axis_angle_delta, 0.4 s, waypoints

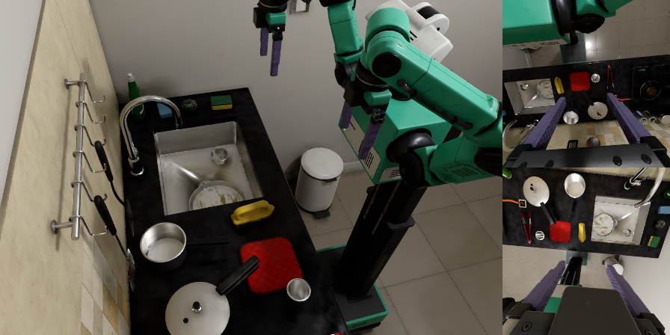R 371 -124 1476, 0 0 -100, 0 -100 0, 80. L 278 180 1476, 0 0 -100, 0 100 0, 80. Camera 641 665 2015, -19 -63 -75, -97 25 3

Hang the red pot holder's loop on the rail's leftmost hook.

right position: 0.0 0.0 0.0; rotation: 0.06 -0.99 -0.12 0.1
left position: 4.6 1.3 -4.0; rotation: -0.57 -0.03 0.82 23.9
